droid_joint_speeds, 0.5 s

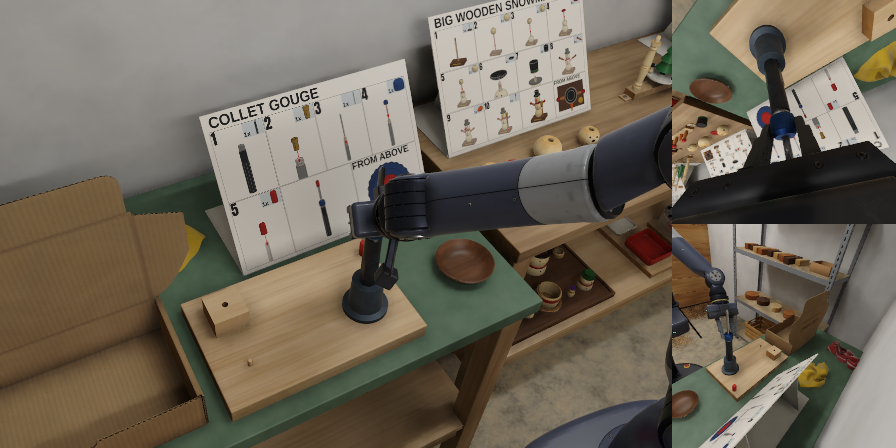R joints -38 28 98 -50 38 86, 511 217 237, 62 -13 -78, 20 98 0, 33. Torso joints 540. Camera -105 562 959, 63 -29 -72, -37 -93 4

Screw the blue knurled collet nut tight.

[-0.12, 0.26, -0.43, 0.21, 0.76, 0.59, 1.00, 0.000]
